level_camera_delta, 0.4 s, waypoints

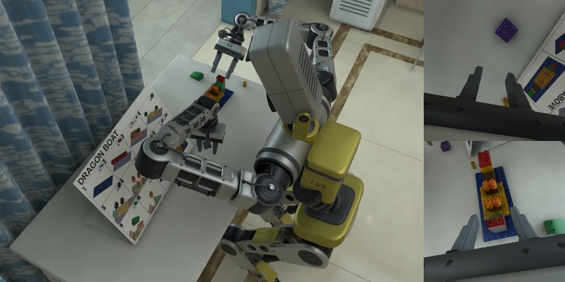R 28 1170 1238, -39 68 -62, -84 1 55, 54. L -21 1193 891, 0 100 0, -98 0 21, 40. Base. Camera 1274, 0 79 61, 100 0 0

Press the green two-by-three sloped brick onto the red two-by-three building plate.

R473497523503539458500 L500500500 B500500500
